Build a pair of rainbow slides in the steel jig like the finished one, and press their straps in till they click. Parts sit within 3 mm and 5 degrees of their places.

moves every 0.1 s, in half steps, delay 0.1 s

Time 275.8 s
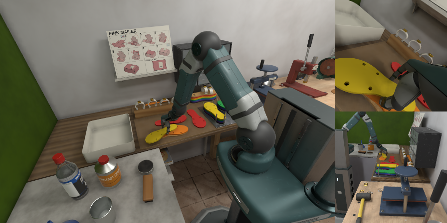C532 R484659448488599494456500590035t514513624i515584626m506544566e529528396

Rt502487500m500500506
Rt501500500m500499505
Rt500505500
Rt499506500m500500502
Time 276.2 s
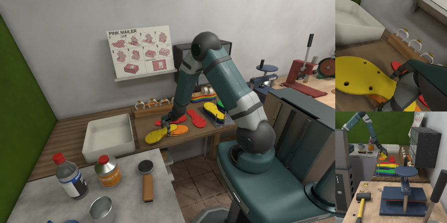C532 R485660448488599494456500590049t516502624i515588625m506544573e529529397

hold
hold
hold
R501480499
R496460498t500495500i500506500
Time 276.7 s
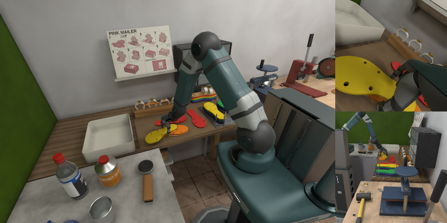C532 R485660448488599494456500590045t515506624i515588625m506544574e530527396

R466450495500494500500t500484500i500516499
R431448492500486500500
R400454491501480499500
R382460488503478500500
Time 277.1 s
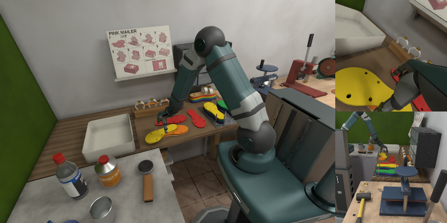C532 R475649447489599494450500587067t515491624i515603625m506544574e529524389

R376468485501478501500
R373472485501480501500
R372476484500480500500
R372480484501480499500
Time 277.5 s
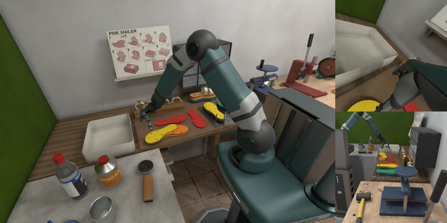C532 R449642444490599493437499578069t515490624i515604624m506544574e520528387

R372486484503482500500
R371492482501482501500
R369498483500484500500
R369502483500484500500
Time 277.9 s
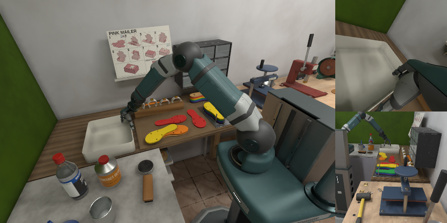C532 R419640441493599492426500567069t515490624i515604624m506544574e507539387

R372506484500486500500
R378508484500486500500
R400508488501490501500
R430506491501492501500
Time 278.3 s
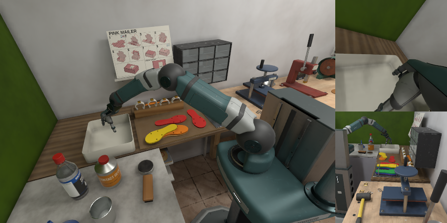C532 R396641438495600492420501560069t515490624i515604624m506544574e495558388

R465504497
hold
hold
hold
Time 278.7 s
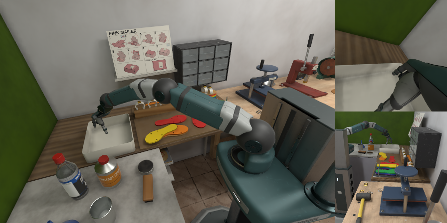C532 R389642437495600492419500558069t515490624i515604624m506544574e492563388

B498500500
B490500501
B479500503
B468500505
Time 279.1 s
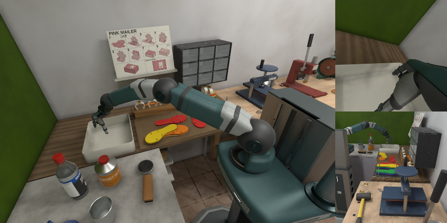C532 R391642437495600492419500558069t515490624i515604624m506544574e496563388

B459500506
R501498499 B450500508
B443499509
B438499510
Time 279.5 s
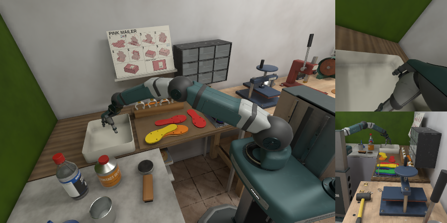C532 R408642437495600492418500557069t515490624i515604624m506544574e516563390

B434499508
B432500507
B432500508
B434499510
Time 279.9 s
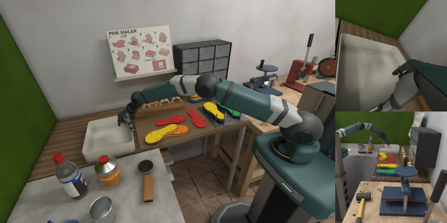C532 R434641438495600492416500555069t515490624i515604624m506544574e543563394

B438499511
B443499507
B450500505
B458500505
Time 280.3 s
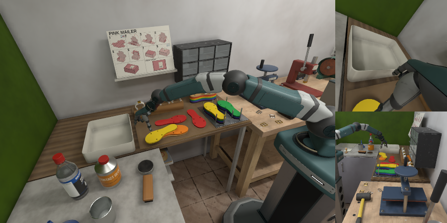C532 R458641438495600492415500552069t515490624i515604624m506544574e566563397

B468500504
B479500504
B490500502
hold
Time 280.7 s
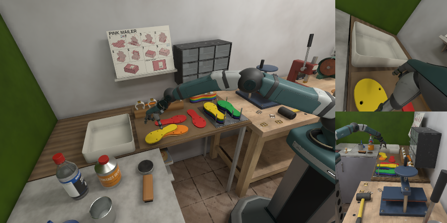C532 R469641439495600492414500551069t515490624i515604624m506544574e576563398

hold
hold
hold
hold
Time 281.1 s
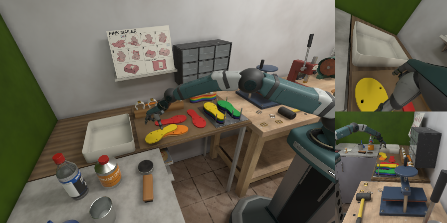C532 R469641439495600492414500551069t515490624i515604624m506544574e576563398

hold
R500520500
R503540500
R503562500
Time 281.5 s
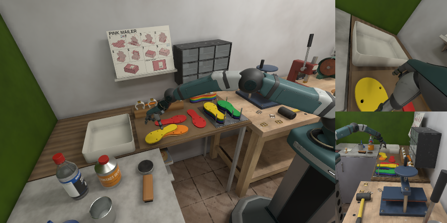C532 R469644439495600492414500551069t515490624i515604624m506544574e575565399

R503570500
R502560499
R502544499
R502528499
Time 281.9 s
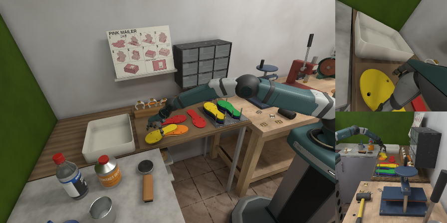C532 R469657439495600492414500551069t515490624i515604624m506544574e573571399

R500516500
hold
R500502500
Rt500507501i500495501
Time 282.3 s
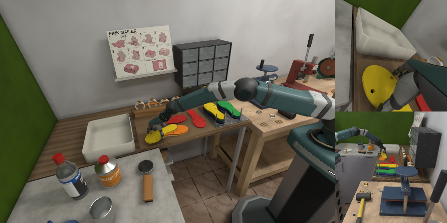C532 R469660439495600492414500551069t515490624i515604624m506544574e573573400

hold
Rt500506500i500494500
Rt500501500i500498500
Rt500504501i500495501m500500499
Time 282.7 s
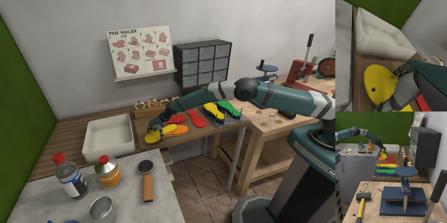C532 R469660439495600492414500551060t515496624i515598625m506544574e573573400

Rt500509502i500491502m500500497
Rt500511502i500490502
R500498500t500511501i500490502m500500497
R500494500m500500497
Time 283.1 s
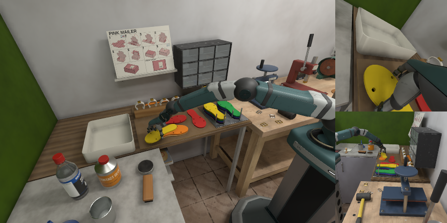C532 R469660439495600492414500551057t515498625i515596626m506544571e573573400

Ri500490501m500500497
Rm500500497
hold
Rm500500497
R500496500
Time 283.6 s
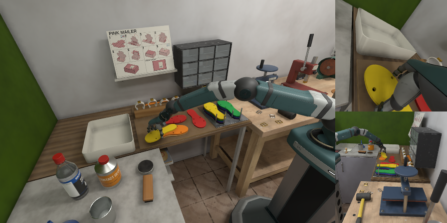C532 R469660439495600492414500551055t515499625i515594626m506544567e573572399

R500480500t500510501i501491501m500500497
R503460500
R503446500
R510438503m500501499
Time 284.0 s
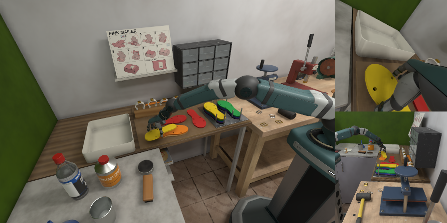C532 R470654439495600492414500551054t515500625i515594626m506544564e574568399

R545438513497506500500
R587442525494514499500
R614448531493520500500
R624454534493522500500
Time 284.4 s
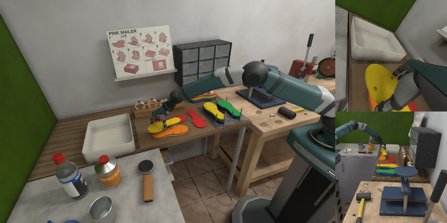C532 R482641442494599490418501557053t515501625i515593626m506545563e584548399

R628460536493524500500
R629462538493526500500
R629464538494526502500
R630466539494526502500t502509501i500492501
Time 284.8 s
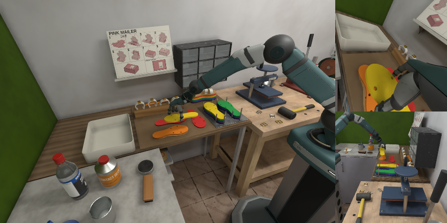C532 R508633449490599487429502571053t515501625i515593626m506545563e600530399

R630468539494528502500
R630472539494530502500
R627474539495530504500
R626478540496530505500t500508500
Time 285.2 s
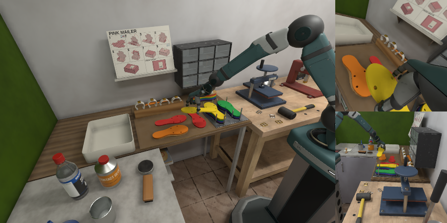C532 R535626457484598486446503584052t516502625i515593626m506545563e616519396

R628480543496534505500
R633482542498536507500
R635486543499536508500
R637488544500538507500
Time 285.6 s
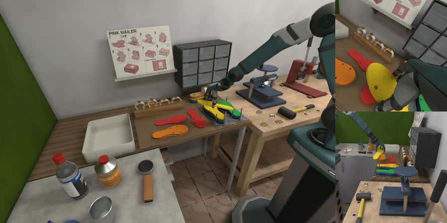C532 R561622464475596489468502595051t516502625i515592626m506545563e630512392

R637490544500540507500t499508500i500491500
R633492542500540507500
R611494537502532506500
R583496527501524504500t500510500i500491500
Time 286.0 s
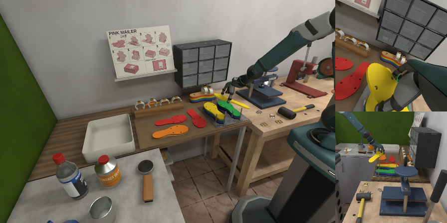C532 R587620473467594497495501600051t515502625i515591626m506545563e639509389

R548498517501514502500
hold
R506500505
hold
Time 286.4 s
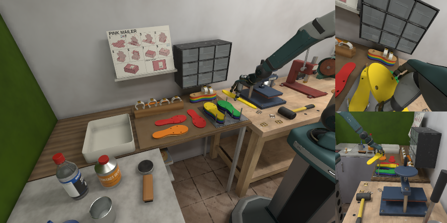C532 R595619475465594501503500600050t515503625i515591625m506545563e640509389

hold
hold
B502500498
B509500490
